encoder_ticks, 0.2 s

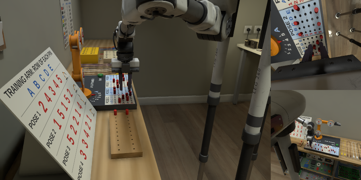R joints -47 108 106 138 89 66 2, 548 -100 74, 0 -1 -100, -100 0 0, 24. Torso joints 660. Camera 610 815 430, -11 -92 -37, -99 11 1
1510,3273,3251,3614,3062,2796,2075,24,660

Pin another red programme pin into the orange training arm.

1400,3281,3253,3633,3064,2792,2167,24,659
